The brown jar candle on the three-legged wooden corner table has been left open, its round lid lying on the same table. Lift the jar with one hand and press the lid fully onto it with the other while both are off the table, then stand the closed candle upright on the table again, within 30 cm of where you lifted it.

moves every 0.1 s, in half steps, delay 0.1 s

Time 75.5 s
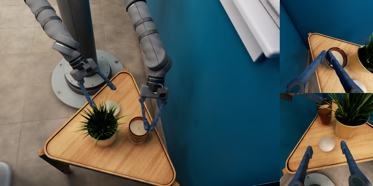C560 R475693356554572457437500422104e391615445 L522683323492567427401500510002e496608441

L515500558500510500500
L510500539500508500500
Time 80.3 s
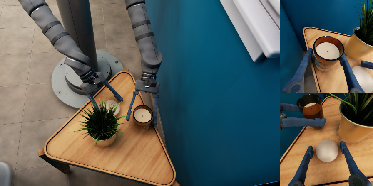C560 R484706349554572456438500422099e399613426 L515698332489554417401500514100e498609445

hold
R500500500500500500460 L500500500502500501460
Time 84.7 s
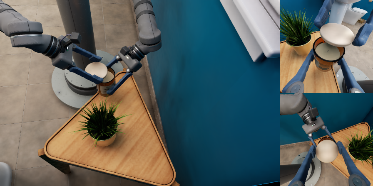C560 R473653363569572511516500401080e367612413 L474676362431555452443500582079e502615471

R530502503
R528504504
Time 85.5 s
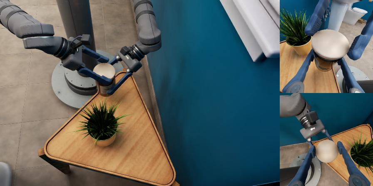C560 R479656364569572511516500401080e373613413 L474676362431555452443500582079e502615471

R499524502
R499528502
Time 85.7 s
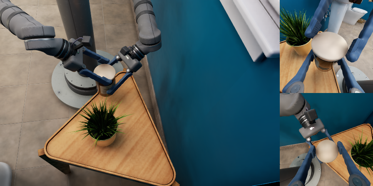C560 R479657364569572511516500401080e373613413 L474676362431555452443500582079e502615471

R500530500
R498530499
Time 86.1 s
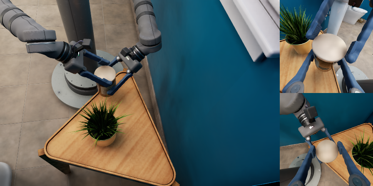C560 R480660364569571511516500401080e373613414 L474678362431555453443499582079e502615471

hold
hold
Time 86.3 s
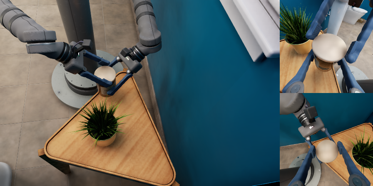C560 R480660364569571511516500401080e373613414 L474678362431555453443499582079e502615471

R497506498499500502512
R496496499499500502525
hold
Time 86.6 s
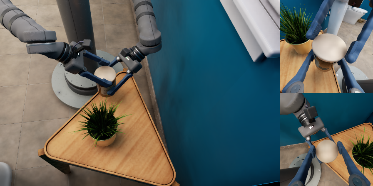C560 R479660364569571511516500401080e373613413 L474677362431555453443499582079e502615471

R499500502
hold
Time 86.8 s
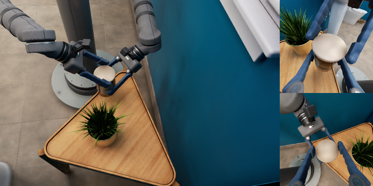C560 R479660364569572511516500401105e373613413 L474676362432555452443500582079e502615471

R500496500 L503498500
R492490501 L514504496500494500500
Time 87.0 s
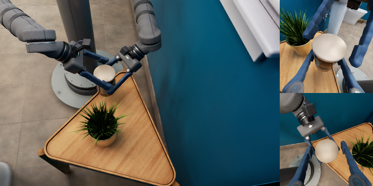C560 R479659364569572511516500401106e373613414 L474676362431555452443500582079e502615471

R482482504500500500503 L529512489500486500500
R468468505 L554524476500472500500
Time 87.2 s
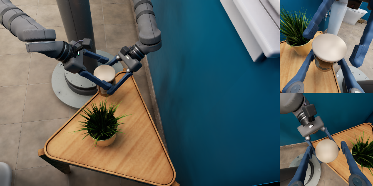C560 R479659364569572511516500401108e372613414 L475676362432555451442500581079e502615471

R454454507500500500503 L577532464500460500500
R446444504 L596536449500452500500
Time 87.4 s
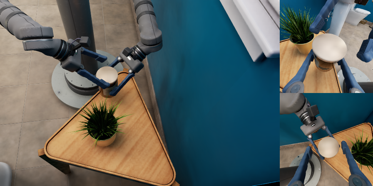C560 R476656365569572511515500401111e368613414 L479678360436554446436500577079e501615471

R440440501500500500503 L606536436500448500500
R443442498 L611536427500448500500
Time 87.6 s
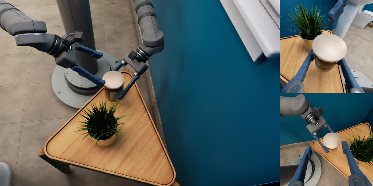C560 R472652365569572510515500401114e364612414 L487681356443554438426500568079e501615469

R445446495e451488492 L611536420498446499500
R455456495 L604536416498446499500
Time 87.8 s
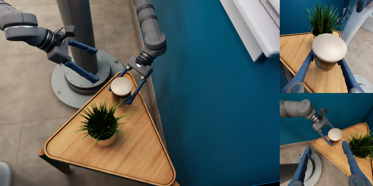C560 R467647365569572510515499401115e359611413 L495684350452554431418500557079e500615465

R466466498 L598540417501446498500
R480480500 L583546423501448498500
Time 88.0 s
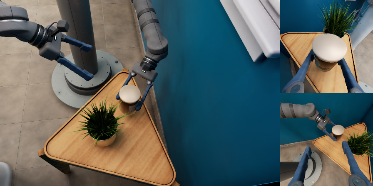C560 R463643365569572510515500401115e356610413 L504687343463553424410500544079e500613459

R490490500 L568550434501452498500
L544548453501462498500
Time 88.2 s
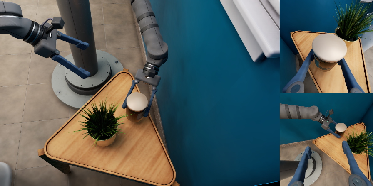C560 R462642365569572510515500401115e355610412 L511691336474553420405500531079e499612452

L525542471501472498500
L510530485501482498500
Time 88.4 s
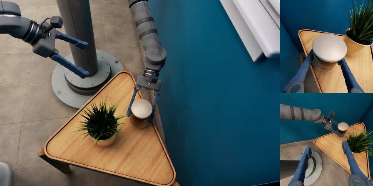C560 R461641365569572511515500401115e355610412 L514695332483553417402500520079e499610447

L503518492
hold
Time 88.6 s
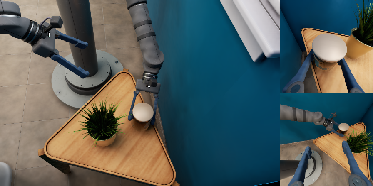C560 R461641365569572511515500401115e355610412 L515698331487554417401500516079e498609444

hold
L500500500500498500500
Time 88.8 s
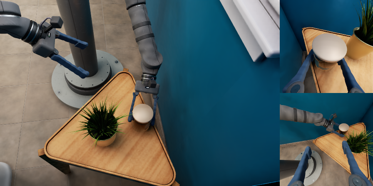C560 R461641365569572511515500401115e355610412 L515698331488554417401500515079e498609444

hold
hold
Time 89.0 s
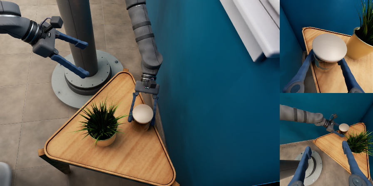C560 R461641365569572511515500401115e355610412 L515698331488554417401500514079e498609444

hold
L500498500500500500500
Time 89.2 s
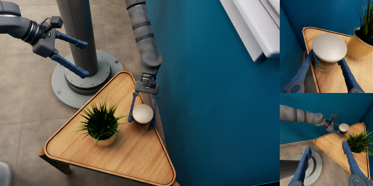C560 R461641365569572511515500401115e355610412 L515698331488554417401500514079e498609444

hold
hold
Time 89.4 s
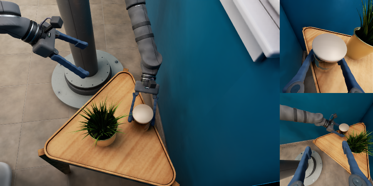C560 R461641365569572511515500401115e355610412 L515698331488554417401500514079e498609444

hold
L500500500500500500520
hold
